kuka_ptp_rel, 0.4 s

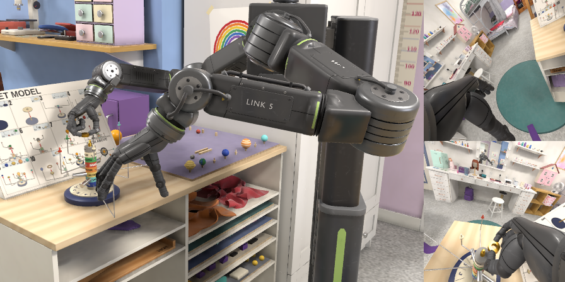R joints 52 23 -52 81 72 -62 9, 563 0 168, -27 35 -90, 78 62 0, 9, tips 14 23 90, 15 54 92, 5 37 57, -9 35 51, -18 34 46. L joints 115 134 -113 134 66 -62 13, 287 471 216, 0 0 -100, -99 -17 0, 81, tips 13 10 103, 18 -89 104, 3 -90 105, -11 -90 102, -24 -88 86. Torso joints 810. Base. Camera 57 1223 525, 13 -95 -27, -99 -14 2

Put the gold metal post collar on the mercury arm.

R: PTP_REL {A1 -0.78, A2 1.07, A3 -1.50, A4 3.08, A5 -0.84, A6 1.50, A7 2.50}
R: GRIP(6.6)
L: PTP_REL {A1 0.01, A2 -0.05, A3 0.11, A4 0.02, A5 0.07, A6 -0.10, A7 0.04}
